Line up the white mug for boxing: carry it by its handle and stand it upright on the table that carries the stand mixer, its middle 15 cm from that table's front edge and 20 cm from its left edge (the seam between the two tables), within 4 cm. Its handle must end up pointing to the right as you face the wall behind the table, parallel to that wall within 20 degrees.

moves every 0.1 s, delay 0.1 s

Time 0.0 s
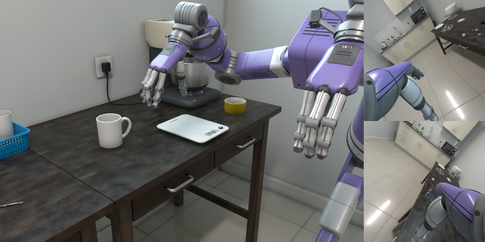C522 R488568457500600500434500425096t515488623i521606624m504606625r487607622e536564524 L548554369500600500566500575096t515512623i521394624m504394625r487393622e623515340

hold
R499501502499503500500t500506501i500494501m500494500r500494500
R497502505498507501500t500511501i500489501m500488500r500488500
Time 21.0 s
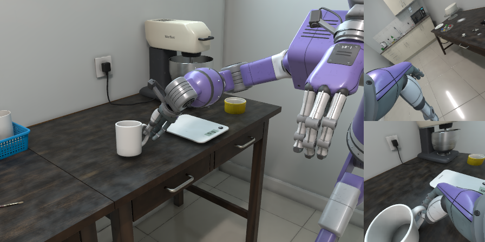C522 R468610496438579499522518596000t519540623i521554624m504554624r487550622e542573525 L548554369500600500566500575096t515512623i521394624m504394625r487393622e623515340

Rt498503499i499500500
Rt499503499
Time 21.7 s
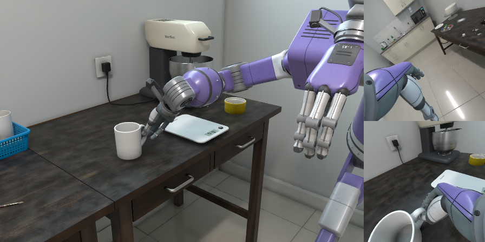C522 R467610497438578499522519596005t515536625i521558625m504555625r487550622e542573525 L548554369500600500566500575096t515512623i521394624m504394625r487393622e623515340

Rt500499499i500501500m500502500r500502500
Rt500498500i500502500m500502500r500503500
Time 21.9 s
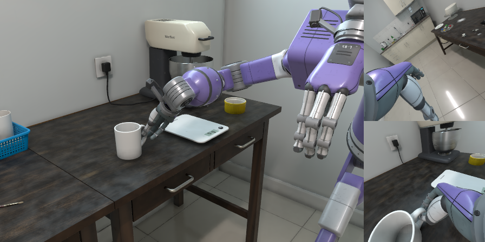C522 R467610497438578499522519596006t515536624i521557625m504556625r487550622e542572526 L548554369500600500566500575096t515512623i521394624m504394625r487393622e623515340

Rt500497500i500503500m500503500r500504500
Rt500494500i500506500m500507500r500507500
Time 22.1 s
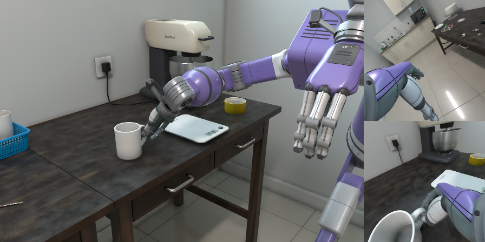C522 R467610497438578499522519596009t515534624i521559625m504558625r487552622e542572526 L548554369500600500566500575096t515512623i521394624m504394625r487393622e623515340

Rt500491500i500509500m500511500r500517500
Rr500515500
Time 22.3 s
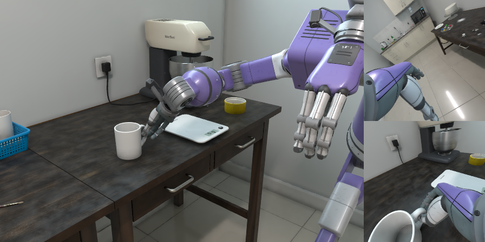C522 R467610497438578499522519596015t515532624i521562625m504561625r487556621e542572526 L548554369500600500566500575096t515512623i521394624m504394625r487393622e623515340

hold
hold
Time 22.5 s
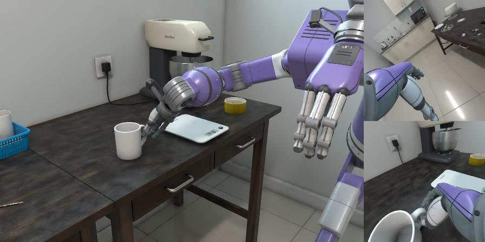C522 R467610497438578499522519596026t515526624i521568625m504568625r487568622e542572526 L548554369500600500566500575096t515512623i521394624m504394625r487393622e623515340

hold
hold
R502498499
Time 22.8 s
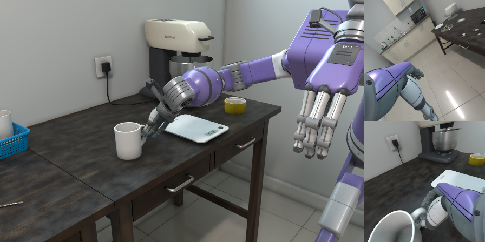C522 R467610497438578499522519596027t515526624i521568625m504569625r487569622e542572526 L548554369500600500566500575096t515512623i521394624m504394625r487393622e623515340

R505495498
R507492496
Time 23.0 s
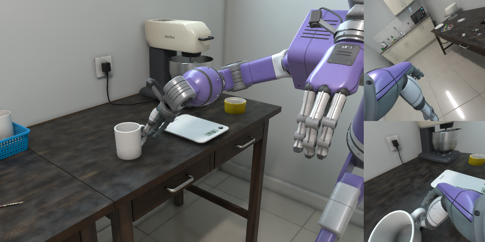C522 R467609497438578499522519596028t515526624i521568625m504569625r487569622e542572526 L548554369500600500566500575096t515512623i521394624m504394625r487393622e623515340

R509489495
R510484497500498500500
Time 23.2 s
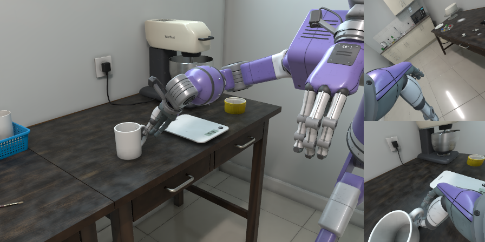C522 R469607496438578499522519596028t515526624i521568625m504569625r487569622e542572526 L548554369500600500566500575096t515512623i521394624m504394625r487393622e623515340

R511479500500496499500
R511470507500492500500
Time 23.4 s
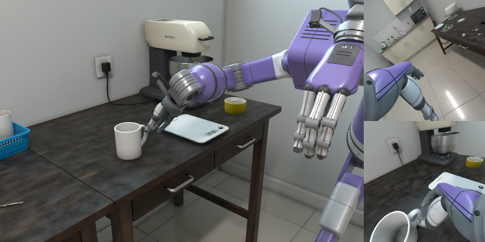C522 R471604495438578498520519596028t515526624i521568625m504569625r487569622e543572526 L548554369500600500566500575096t515512623i521394624m504394625r487393622e623515340

R511463514500487500500
R510458518500484500500e524501514
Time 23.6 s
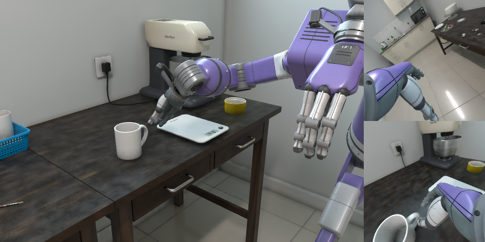C522 R473597497438578493514519597028t515526624i521568625m504569625r487569622e546573528 L548554369500600500566500575096t515512623i521394624m504394625r487393622e623515340

R509459518500485500500e521499512
R507466515501488500500e517495512
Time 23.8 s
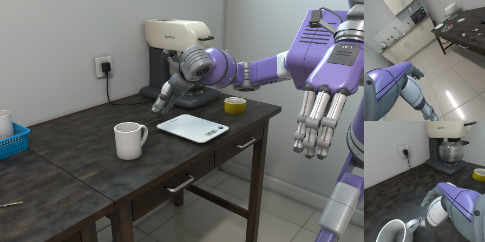C522 R476588501440579486502519598028t515526624i521568625m504569625r487569622e551573531 L548554369500600500566500575096t515512623i521394624m504394625r487393622e623515340

R505476511501491500500e512491510
R503487506e507493507
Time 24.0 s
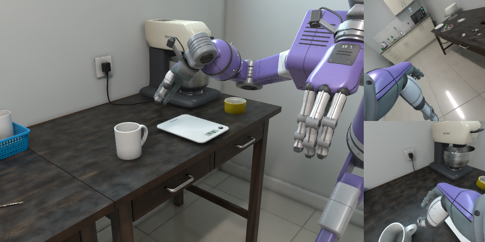C522 R477581503441579482494519598028t515526624i521568625m504569625r487569622e555573533 L548554369500600500566500575096t515512623i521394624m504394625r487393622e623515340

R501495502500498501500
hold
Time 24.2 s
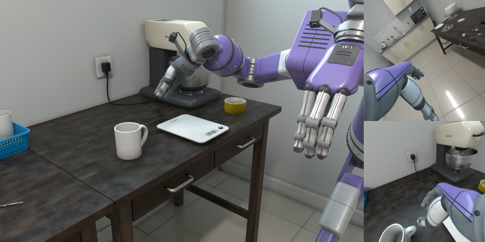C522 R478579504442579480492519598028t515526624i521568625m504569625r487569622e556571534 L548554369500600500566500575096t515512623i521394624m504394625r487393622e623515340

hold
hold
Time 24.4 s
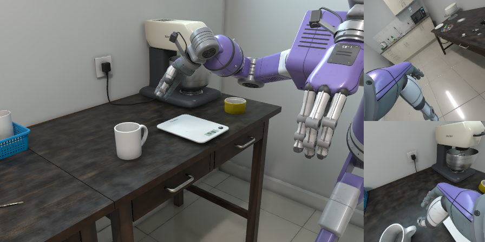C522 R478579504441578480491519598028t515526624i521568625m504569625r487569622e557571535 L548554369500600500566500575096t515512623i521394624m504394625r487393622e623515340

hold
hold
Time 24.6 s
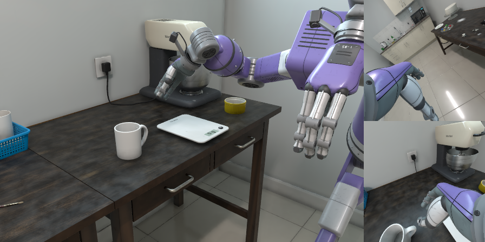C522 R478579504441578480491519598028t515526624i521568625m504569625r487569622e557571535 L548554369500600500566500575096t515512623i521394624m504394625r487393622e623515340

hold
hold
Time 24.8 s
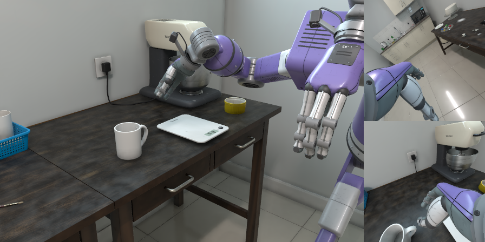C522 R478579504441578480491519598028t515526624i521568625m504569625r487569622e557571535 L548554369500600500566500575096t515512623i521394624m504394625r487393622e623515340

hold
hold
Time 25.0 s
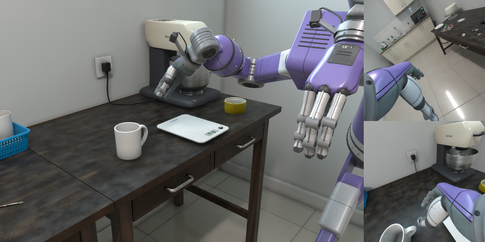C522 R478579504441578480491519598028t515526624i521568625m504569625r487569622e557571535 L548554369500600500566500575096t515512623i521394624m504394625r487393622e623515340

done
